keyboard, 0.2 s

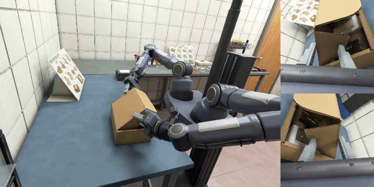R -27 385 787, -13 29 -95, -60 -79 -16, 49. L 34 384 557, -58 29 76, 60 79 16, 48. Base. Camera 516, 4 42 91, 99 -10 0

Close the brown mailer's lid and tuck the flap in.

R> x1 L> d13 r9 s16 k1 q1 l1 z6
